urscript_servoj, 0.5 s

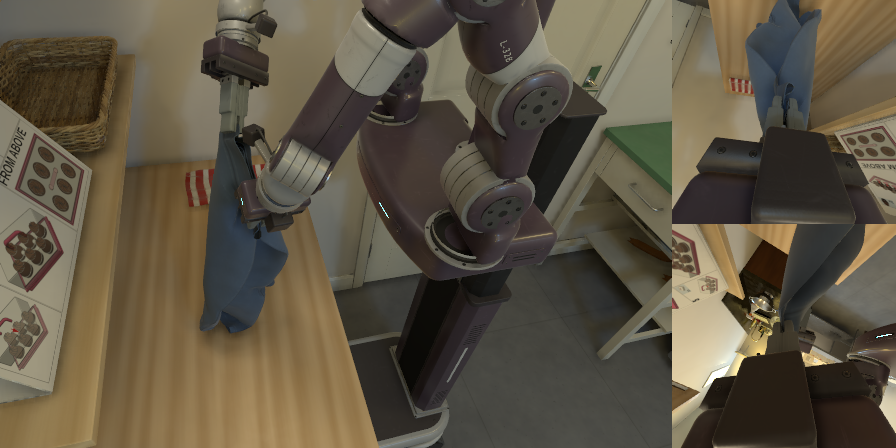R joints -3 -5 21 115 62 51 19, 396 -19 1344, 20 70 -69, -79 -31 -54, 4. L joints -3 5 18 129 69 30 40, 377 70 1224, 23 -48 -85, 97 20 14, 9. Torso joints 924. Base. Camera 419 595 1755, -23 -66 -72, -97 25 7
servoj([-0.0472, -0.0907, 0.3721, 1.9993, 1.0756, 0.8979, 0.3321]) # right
rq_move(245) # right
servoj([-0.0477, 0.0895, 0.3144, 2.2519, 1.2064, 0.5204, 0.6973]) # left
rq_move(231) # left
set_torso([0.924])
set_base([0.000, 0.000, 0.0000])

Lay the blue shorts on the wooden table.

servoj([-0.0217, -0.1155, 0.3917, 2.0596, 1.1814, 0.8964, 0.4216]) # right
rq_move(255) # right
servoj([-0.0513, 0.0844, 0.1876, 2.2962, 0.9168, 0.4768, 0.9430]) # left
rq_move(236) # left
set_base([0.000, 0.000, 0.0005])
